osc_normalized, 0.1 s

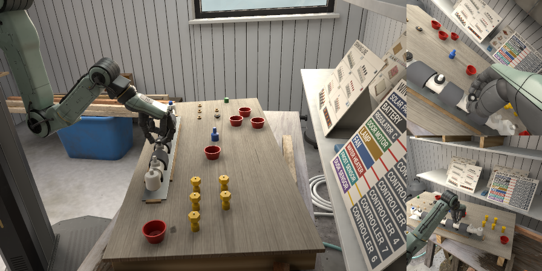R 443 -181 820, 0 0 -100, 97 -24 0, 20, tips 20 35 149, 31 74 149, 8 75 150, -13 51 71. Base. Camera 396 -1098 1264, 19 88 -44, 97 -24 -7

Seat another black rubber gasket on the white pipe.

[0.000, 0.000, -0.029, 0.000, 0.000, 0.000, 0.91, 0.000, 0.000, 0.000, 0.000, 0.000, 0.000, 0.000, 0.000, 0.000, 0.000, 0.000, 0.000, 0.000, 0.000, 0.000]
